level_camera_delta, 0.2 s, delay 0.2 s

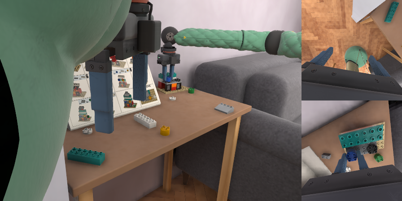R 96 297 1192, 0 100 -1, 85 0 52, 30. L -33 118 310, 1 100 0, 30 0 95, 110. Base. Camera 1113, 1 34 94, 100 -3 0

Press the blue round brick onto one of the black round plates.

R500500499500500500515 L500500500 B500500500
